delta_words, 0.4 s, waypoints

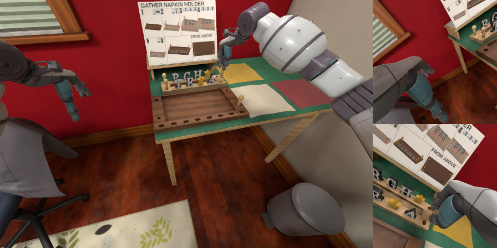R 202 334 736, 0 100 1, -23 -1 97, 14, tips 22 38 153, 30 71 155, 6 73 155. L -397 324 393, 0 100 0, 23 0 -97, 119, tips 22 14 152, 30 -130 154, 6 -130 154. Base. Camera 459, 0 75 67, 100 0 0

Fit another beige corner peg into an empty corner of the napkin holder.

R right 13 near 63 tipnear 1 close 14t500510498i500495499m500494498 L right 0 tipaway 0 B500500500
